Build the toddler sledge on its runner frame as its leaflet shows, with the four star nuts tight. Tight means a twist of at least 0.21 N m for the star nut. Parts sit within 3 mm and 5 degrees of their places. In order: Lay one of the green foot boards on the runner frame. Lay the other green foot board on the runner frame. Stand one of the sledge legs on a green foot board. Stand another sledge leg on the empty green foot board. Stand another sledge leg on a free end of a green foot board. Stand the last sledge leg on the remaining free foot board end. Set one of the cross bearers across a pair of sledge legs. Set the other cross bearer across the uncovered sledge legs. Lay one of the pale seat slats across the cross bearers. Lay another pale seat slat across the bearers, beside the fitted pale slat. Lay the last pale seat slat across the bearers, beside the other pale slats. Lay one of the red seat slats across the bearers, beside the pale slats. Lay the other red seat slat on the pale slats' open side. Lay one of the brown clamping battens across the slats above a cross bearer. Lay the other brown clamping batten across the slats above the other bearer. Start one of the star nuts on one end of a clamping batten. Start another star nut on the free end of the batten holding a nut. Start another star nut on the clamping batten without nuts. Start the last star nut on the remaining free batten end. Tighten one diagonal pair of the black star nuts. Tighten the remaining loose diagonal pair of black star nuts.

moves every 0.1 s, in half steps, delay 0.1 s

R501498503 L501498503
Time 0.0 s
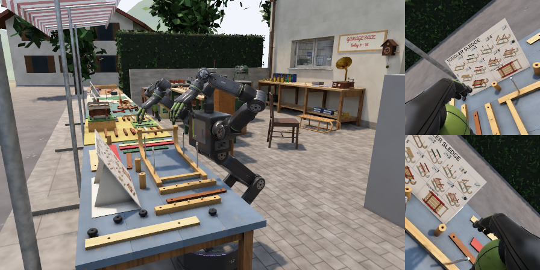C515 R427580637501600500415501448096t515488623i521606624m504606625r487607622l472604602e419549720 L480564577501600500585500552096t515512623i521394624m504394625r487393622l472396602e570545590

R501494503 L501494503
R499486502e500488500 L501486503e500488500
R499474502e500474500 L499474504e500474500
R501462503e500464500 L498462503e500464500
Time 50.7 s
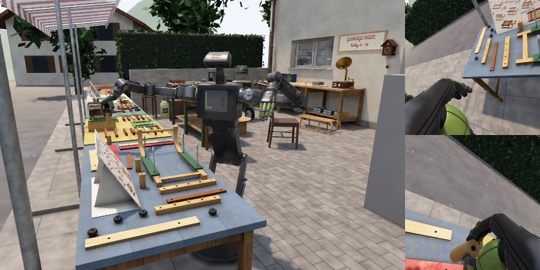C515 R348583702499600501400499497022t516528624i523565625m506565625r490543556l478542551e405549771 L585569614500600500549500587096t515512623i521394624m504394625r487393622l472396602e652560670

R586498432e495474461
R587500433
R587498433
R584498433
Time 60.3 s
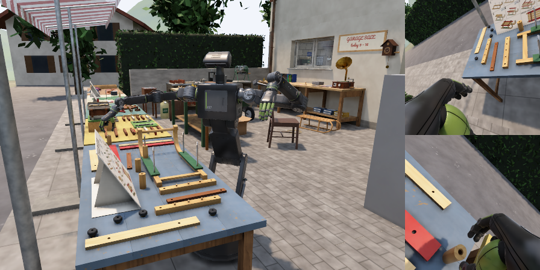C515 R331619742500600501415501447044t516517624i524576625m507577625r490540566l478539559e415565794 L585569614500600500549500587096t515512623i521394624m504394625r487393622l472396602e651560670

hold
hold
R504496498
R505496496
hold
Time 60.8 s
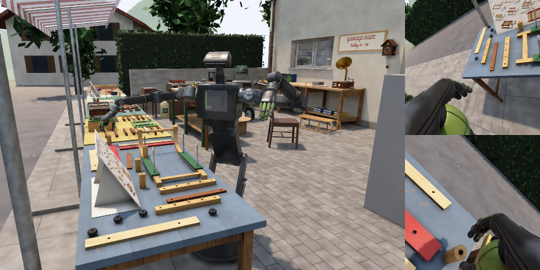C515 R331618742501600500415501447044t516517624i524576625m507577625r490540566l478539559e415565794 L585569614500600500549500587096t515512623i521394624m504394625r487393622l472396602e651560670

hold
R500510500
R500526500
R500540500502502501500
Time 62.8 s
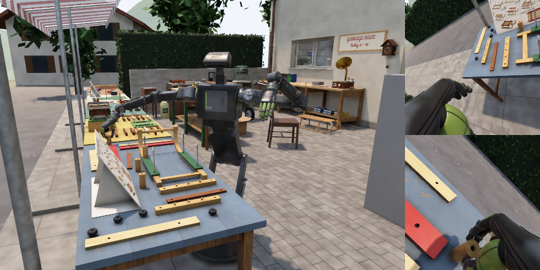C515 R331631741500600501415501448026t515525625i524567625m507565626r490540566l478539559e414564792 L585569614500600500549500587096t515512623i521394624m504394625r487393622l472396602e652560670

Rt500502500i500501500m500498499
Rt502519495i499495498m499491496r500501498l501500499
Rt504533488i498487496m499484494r500500497l501500497
R503494499t504537484i497482494m499481492r500500497
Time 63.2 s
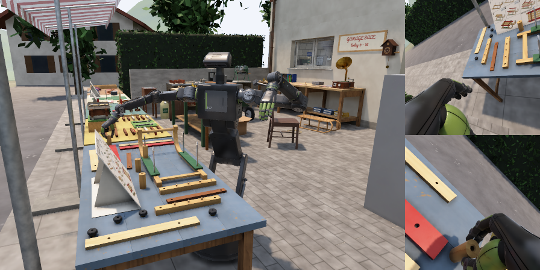C515 R331631741500600501415501448023t515527624i524566625m506564625r490540565l479539559e414564792 L585569614500600500549500587096t515512623i521394624m504394625r487393622l472396602e652560670

R502482501t503535485r500500497l501500497
R502464501t503531488m499483492r500500497
R504436501t502528490i498484495m499484493r500500497l500500498
R507412497r500500497l500500498
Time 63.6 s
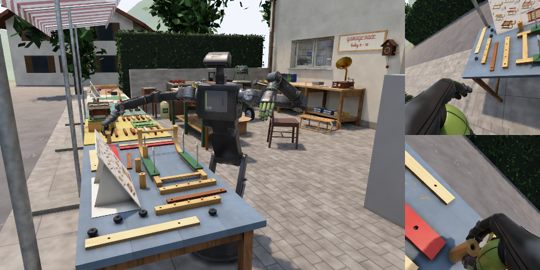C515 R331625741500600501415501448021t515528624i523566625m505563625r490540562l479539555e414564793 L585569614500600500549500587096t515512623i521394624m504394625r487393622l472396602e652560670

R513396494t503531488i498483495l500500498
R521392490t503535485i498481494m500483492r500501497l500501498e502504504
R534396484t504539482i497479492m500481490l500501498
R547402476t504540481m500480490
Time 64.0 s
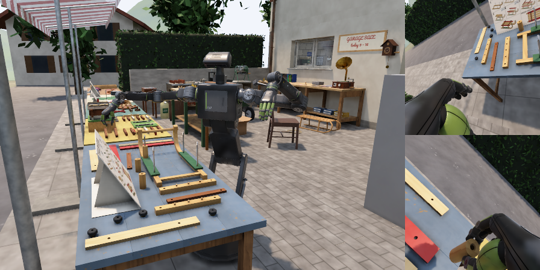C515 R334604740500600501415500448021t515528624i524565625m505562625r490540558l479540553e416564795 L585569614500600500549500587096t515512623i521394624m504394625r487393622l472396602e652560670

R562416467i496479491r500501499l500501499
R576428461499498497500i497478491
R587446454
R594462452r499501499l500501499e506508506
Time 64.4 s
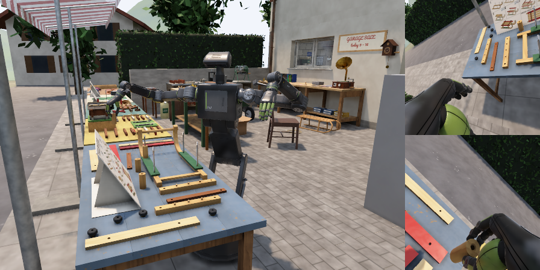C515 R348587733500600501415500448020t515528624i523566625m502561625r490541557l478541551e417564797 L585569614500600500549500587096t515512623i521394624m504394625r487393622l472396602e652560670

R598476449e503508502
R600486446e499504497
R600496446
R600500446
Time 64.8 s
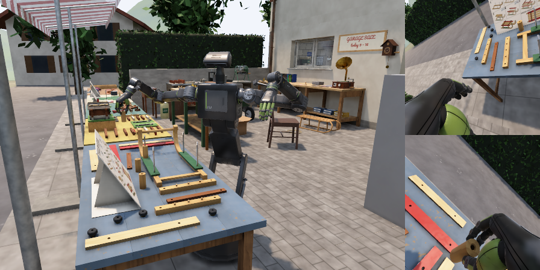C515 R368582722500600501415500448020t515529624i523566625m502561625r490542556l478542551e418565798 L585569614500600500549500587096t515512623i521394624m504394625r487393622l472396602e652560670

R602500447t503539481r500501500
R602498447
R600498446e476482467
R599500448e472476455
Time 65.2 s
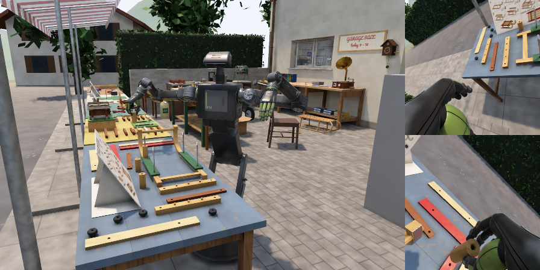C515 R390582711500600501415500448020t514529624i523566625m502561625r490543556l478542551e416563796 L585569614500600500549500587096t515512623i521394624m504394625r487393622l472396602e652560670

R599500448e468468450
R600498451
R600498451
R598498449
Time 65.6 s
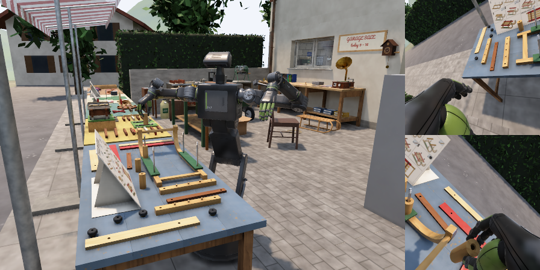C515 R411583700500600501415500447020t514529624i523566625m502561625r490543556l478542551e409556785 L585570614500600500549500587096t515512623i521394624m504394625r487393622l472396602e652560670

R598498449
R598498449e483432384
R598498449t502539482i497477491e495430372
R598496449500500500500e508434364
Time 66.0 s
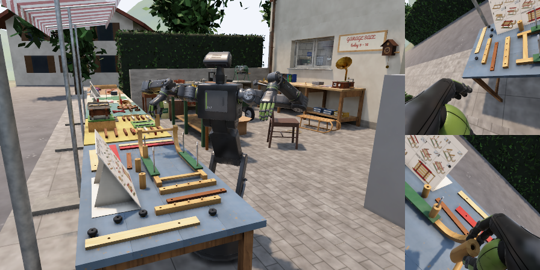C515 R432583689500600501415500447020t514529624i523566625m502561625r490543556l478542551e403544763 L585569613500600500549500587096t515512623i521394624m504394625r487393622l472396602e652560670

R600498451e523440360
R600498451e542430367
R600498451e559422378
R596498453e572428390
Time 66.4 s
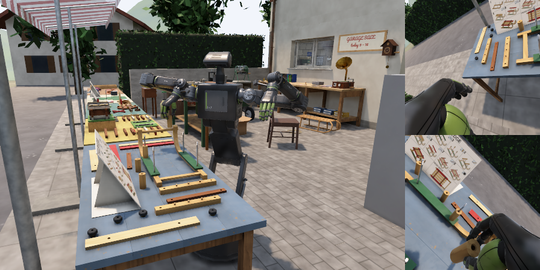C515 R454583677500600501415500447020t512529624i522565625m502561625r490543556l478542551e408529733 L585570613500600500549500587096t515512623i521394624m504394625r487393622l472396602e652560670

R587496459e570450405
R572498466e560472422
R546504477
R524508489
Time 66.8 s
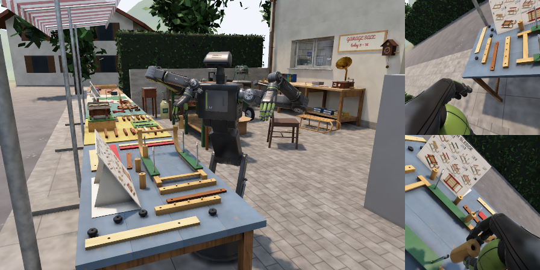C515 R472583669500600501415500447020t512529624i522565625m502561625r490543556l478542551e423517712 L585570613500600500549500587096t515512623i521394624m504394625r487393622l472396602e651560670

Rt503536484i498478492
Rt502529489i499482493m504485493r500501499
R499498502t501528490i499483494m504486494
Rt502528489i498483494m503486494
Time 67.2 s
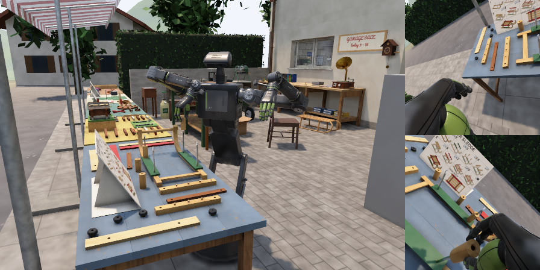C515 R473584668500600501415501447020t511528624i524564625m504562625r490543556l478542551e426517708 L585570613500600500549500587096t515512623i521394624m504394625r487393622l472396602e652560670

R501500503t503529489m501487494
R498506503497500501500
R497514505495500504500t506529490i497485495m500487495
R497516505
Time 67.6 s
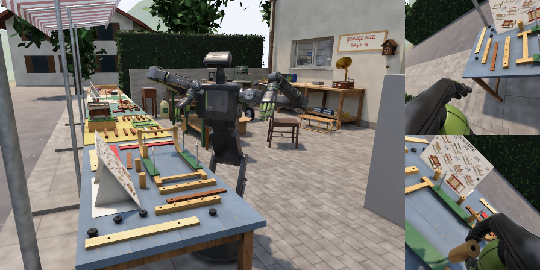C515 R473585667500600500415500447020t508528624i524563625m507563626r490544556l478542550e426518708 L585570613500600500549500587096t515512623i521394624m504394625r487393622l472396602e651560670

R498514503t508529489
R499510502
R498512503t509533487i497483493m498485493
R498514503t510537484i496481492m498483492
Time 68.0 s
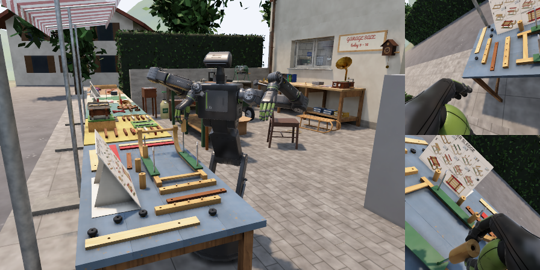C515 R473587667499600498415498447020t509528624i524563625m508563626r490544556l478542550e426519707 L585570613500600500549500587096t515512623i521394624m504394625r487393622l472396602e651560670

Rt511540481i496479491m498481491
hold
Rt512541481
R497510505
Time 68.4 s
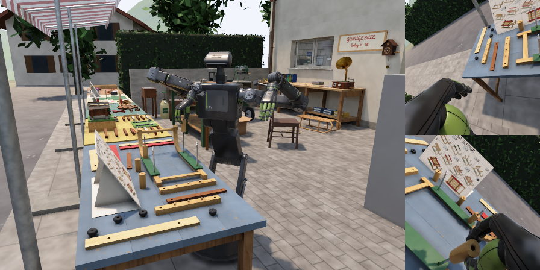C515 R473587667499600498415498447020t510528624i523563624m507563625r490544556l478542550e426519707 L585570614500600500549500587096t515512623i521394624m504394625r487393622l472396602e652560670

R497504505
R498498503
R495494504e506488506
R495494504499500502500t508535485i497481492m499486494e507480507
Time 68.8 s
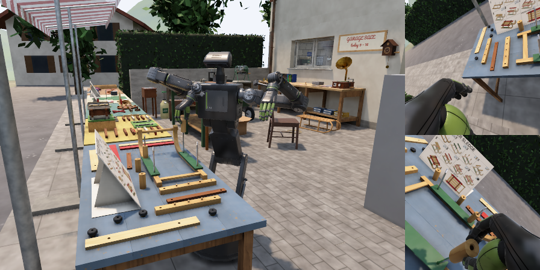C515 R473587668499600499415498447021t514527624i523564625m507562625r490544556l478542550e426519707 L585570613500600500549500587096t515512623i521394624m504394625r487393622l472396602e652560670

R497500505t506530489i498484494m499489496e509484504
R499506504e509488501
R498508503i498483494
R496508502
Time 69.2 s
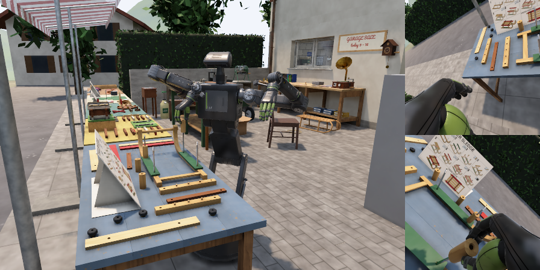C515 R473588668498600499415497447021t516527624i524565625m506561625r490544556l478542550e427515708 L585570613500600500549500587096t515512623i521394624m504394625r487393622l472396602e652560670

R499506502
R499502502
hold
hold
Rt502530489
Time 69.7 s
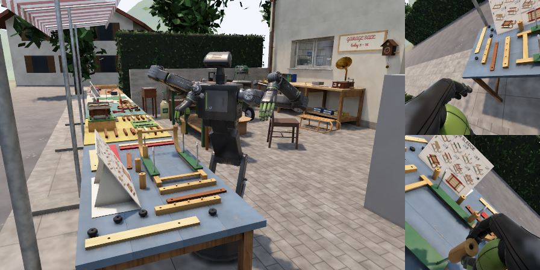C515 R472589668498600499415498447021t516527624i523565625m506561625r490544556l478542550e427516707 L585570613500600500549500587096t515512623i521394624m504394625r487393622l472396602e652560670

hold
R497498505
R496500507
hold
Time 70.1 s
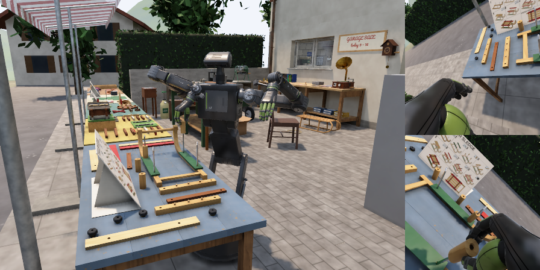C515 R472589668498600499415498447021t516527624i523565625m506561625r490544556l478542550e427516708 L585570613500600500549500587096t515512623i521394624m504394625r487393622l472396602e652560670

hold
hold
R499512502
R499530502
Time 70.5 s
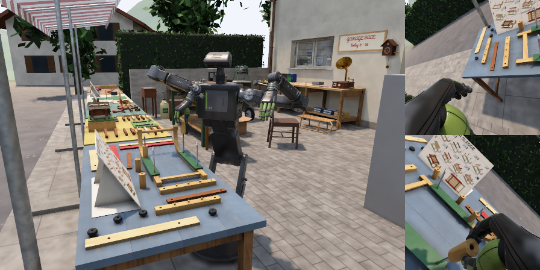C515 R472590668498600499415498447021t516527624i523565625m506562625r490544556l478542550e427516708 L585570613500600500549500587096t515512623i521394624m504394625r487393622l472396602e652560670

R499548502501500503500
R499558502
R499562502
R498562503e510534471
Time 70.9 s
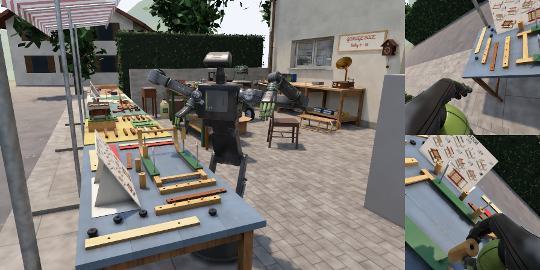C515 R472601668497600499415497447021t515527624i523565625m506561625r490544556l478542550e428521703 L585570613500600500549500587096t515512623i521394624m504394625r487393622l472396602e652560670

R498564503501500503500e512534467
R499564502t502532487i498482493e512538467
R499560502t503536485i497480492m499487494e511540472
R498552503t504539482i497478491m499485493e510536478
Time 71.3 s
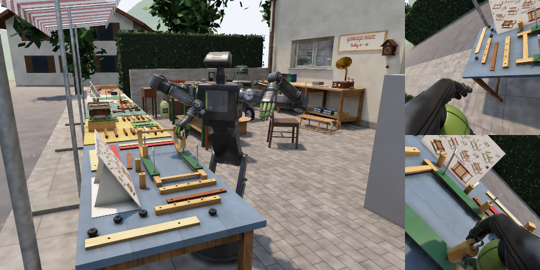C515 R473615668496600500415497447021t515527624i524565625m506562625r490544556l478542550e430530696 L585570613500600500549500587096t515512623i521394624m504394625r487393622l472396602e652560670

R498538503t503533487i497482493m500488495
R498524503t503532487m500489495
R498512503t504535485i498480492m500487494
Rt503532487i498482493m500489495
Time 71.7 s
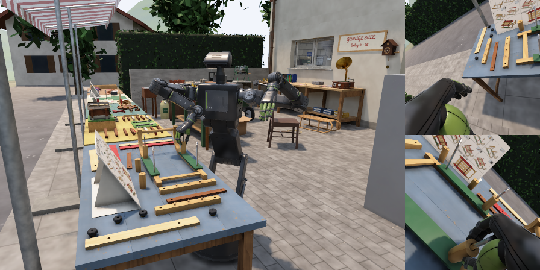C515 R473622668496600500415496447021t514527624i523565625m506561625r490544556l478542550e432536692 L585570613500600500549500587096t515512623i521394624m504394625r487393622l472396602e652560670

Rt504536485i497480492m499487494
Rt504539482i496478491m499485493
Rt503532488i498483494m499488495
Rt501511497i500494498m500496498
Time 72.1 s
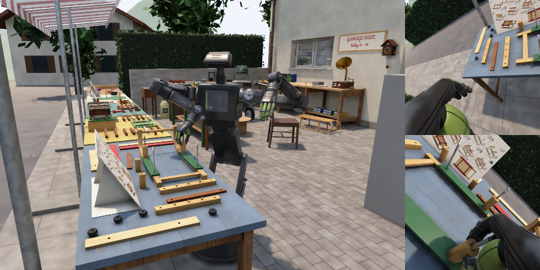C515 R473622668496600500415496447021t514528624i522565625m507562625r490544556l478542550e432536692 L585570613500600500549500587096t515512623i521394624m504394625r487393622l472396602e652560670

Rt500499500i501501500m500501500
Rt500497500i500503500m501503500
Rt500495500i500505500m501505500
Rt501490500i500513501m500516500r500498504l500498504
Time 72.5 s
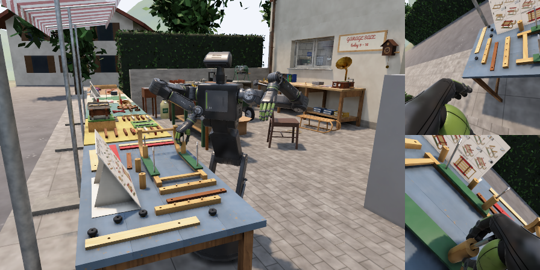C515 R472623669496600500415496447026t514525624i524567625m507564625r490544556l478542550e431536692 L585570613500600500549500587096t515512623i521394624m504394625r487393622l472396602e652560670

Ri500510501m499513500r500497506l500499503
Rt501495500i500504500m499508500r500498507l501498506
Rt500499500m499501500l501499502
Rt500501500i500499500m500499500r500499504l500500502
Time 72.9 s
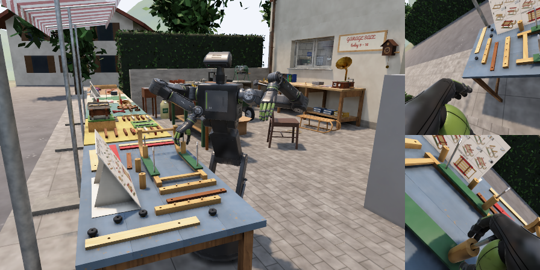C515 R472623669496600500415496447046t515516624i524577625m506577625r490541562l478540555e432536692 L585570613500600500549500587096t515512623i521394624m504394625r487393622l472396602e651560670

R499496502r500500502l500500502
R499482502r500500502
R499462502
R498436503r500500501l500500502
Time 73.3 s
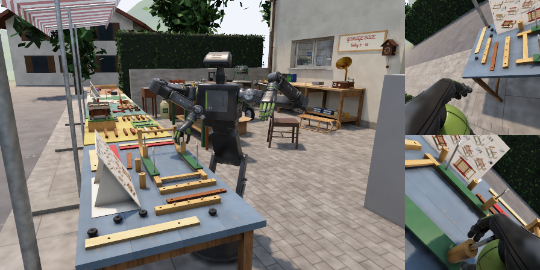C515 R472620668496600500415496447044t515517624i524576625m507576625r490541565l478540558e431535693 L585570613500600500549500587096t515512623i521394624m504394625r487393622l472396602e652560670

R499414504e494440532
R499406504l501500501e495436537
R501412503e494444539
R495436497
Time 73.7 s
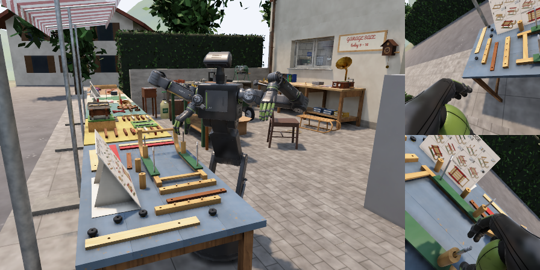C515 R472602669496600499415496447044t515517624i524576625m507576625r490541566l479539559e430524699 L585570613500600500549500587096t515512623i521394624m504394625r487393622l472396602e651560670

R484460487501498498500
R464482471501492498500
R444494454500486500500
R430500439500482500500
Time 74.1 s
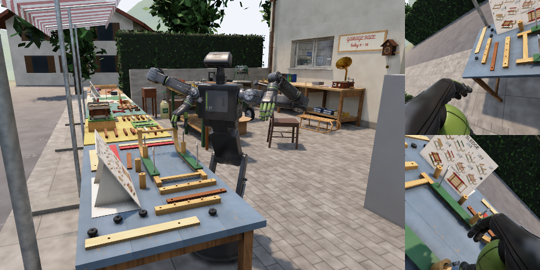C515 R467595664496600500418497443044t515517624i524576625m507576625r490541566l479540559e426520707 L585570613500600500549500587096t515512623i521394624m504394625r487393622l472396602e652560670

R422498430499480497500e460520543
R419498427499480497500e466516540
R419496427498480499500
R420498428498480499500
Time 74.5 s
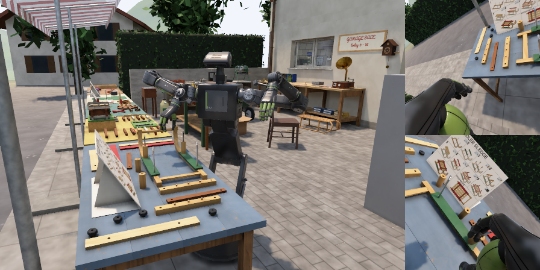C515 R451595648498600501427499432044t515517624i524576625m507576625r490541566l479540559e417524716 L585570613500600500549500587096t515512623i521394624m504394625r487393622l472396602e652560670

R419498427498480499500
R419498427498478499500e491520503
R419500427499478497500e497516493
R420504426498480499500
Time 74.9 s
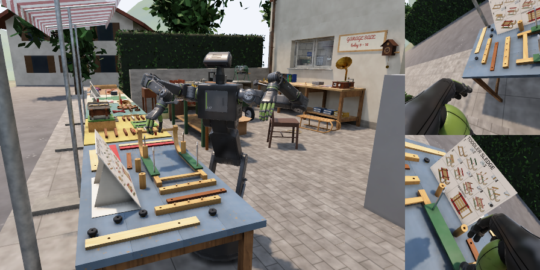C515 R434595632499600501438500422044t515517624i524576625m507576625r490541566l479540559e414529718 L585570613500600500549500587096t515512623i521394624m504394625r487393622l472396602e652560670

R423516428498480499500
R430538435498482499500
R439560443498486499500
R459578461498490499500e510548466
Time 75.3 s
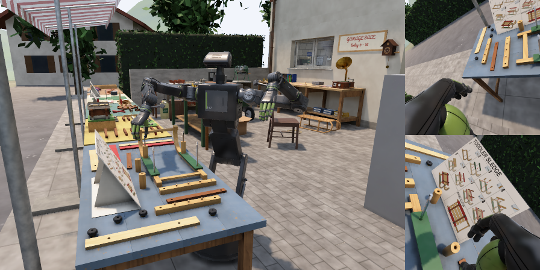C515 R418602617501600502449502414044t515517624i524576625m507576625r490541566l479540559e414535713 L585570613500600500549500587096t515512623i521394624m504394625r487393622l472396602e651560670

R478584479497494501500e509544472
R493570493e506536480
R500546500
R501522503
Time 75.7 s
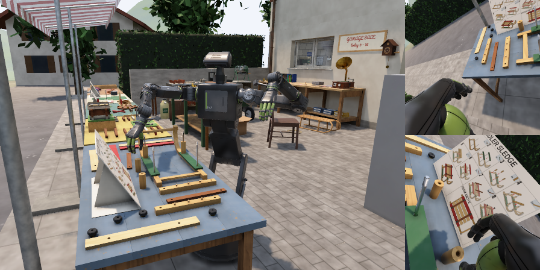C515 R413617612501600501453501412044t515517624i524576625m507576625r490541566l479540559e416544708 L585570613500600500549500587096t515512623i521394624m504394625r487393622l472396602e651561670

R501506503
hold
hold
hold
R499512502
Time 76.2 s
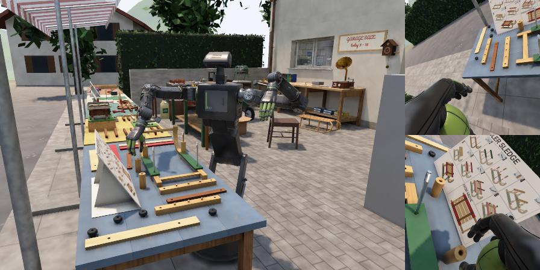C515 R414619612501600501453501412044t515517624i524576625m507576625r490541566l479540559e416546707 L585570613500600500549500587096t515512623i521394624m504394625r487393622l472396602e651561670

R500528500501498498500
R500542500
R499546502
R498540503
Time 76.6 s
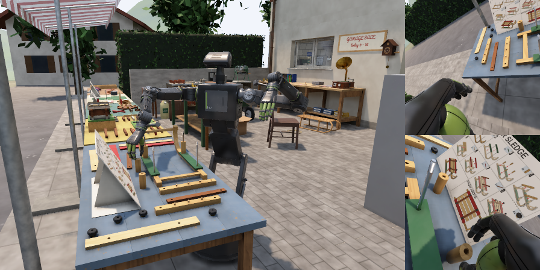C515 R414626612501600501453502412044t515517624i524576625m507576625r490541566l479540559e417549706 L585570613500600500549500587096t515512623i521394624m504394625r487393622l472396602e651561670

R501528503
R501514503
hold
R499498502
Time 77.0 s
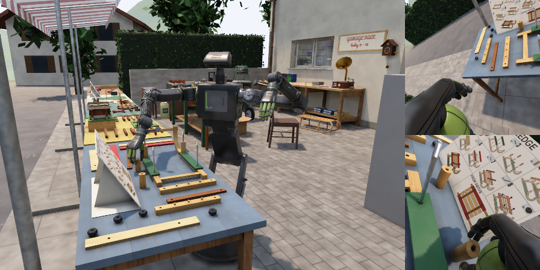C515 R414632612501600501453502412044t515517624i524576625m507576625r490541566l479540559e417553705 L585570613500600500549500587096t515512623i521394624m504394625r487393622l472396602e651561670

hold
Rt500505500i500495500m500495500
hold
Ri500495500m500495500
Rt500504500i500494500m500495500
Ri500495500m500495500
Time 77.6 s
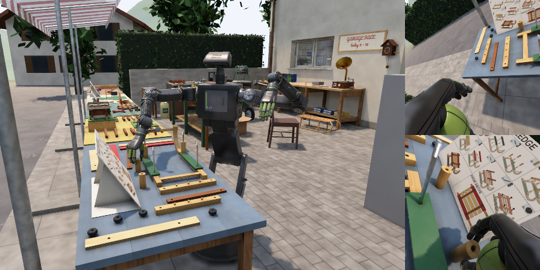C515 R414632612501600501453502412035t515521624i524571626m507571625r490541566l479540559e417553705 L585570613500600500549500587096t515512623i521394624m504394625r487393622l472396602e651561670

Rt500504500i500494500m500495500
Rt500504500i500494500m500495500
Rt500499500i500494500m500497500
Rt500508498i499496498m500496498
